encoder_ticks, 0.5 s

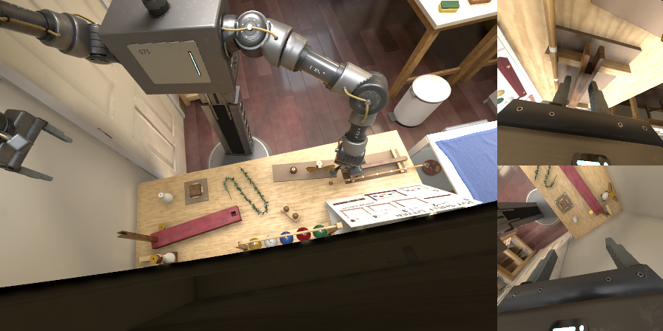R joints 150 13 -129 89 -72 58 -108, 500 -180 655, 0 0 -100, 99 -12 0, 92. L joints 59 67 -127 80 -41 -28 -145, 253 699 36, -13 49 -86, -97 -25 0, 34. Torso joints 920. Base. Camera 682 372 1104, -36 -16 -92, -9 99 -14
3749,2194,575,3066,1232,2703,816,92,2723,2816,607,2964,1582,1728,394,34,920,0,0,2048

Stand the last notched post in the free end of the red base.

3750,2195,575,3066,1232,2702,816,92,2723,2818,607,2965,1583,1727,393,0,920,0,0,2048
